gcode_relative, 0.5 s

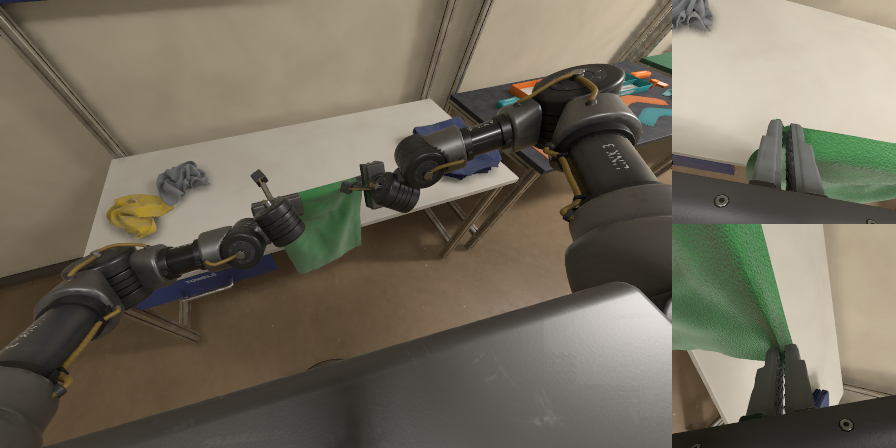R 595 -212 1110, 81 6 -58, 58 5 81, 4. L 576 31 1110, 81 7 -59, 8 -100 0, 6. Base. Head -14 54. Camera 121 -18 1604, 56 -14 -81, -25 -97 0

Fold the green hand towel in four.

T1 G91 G1 X-2.2 Y-0.3 Z-81.0 A-0.3 B7.3 C-0.2 S0.0
T2 G91 G1 X-2.0 Y0.1 Z-81.1 A-0.6 B7.1 C0.1 S7.3
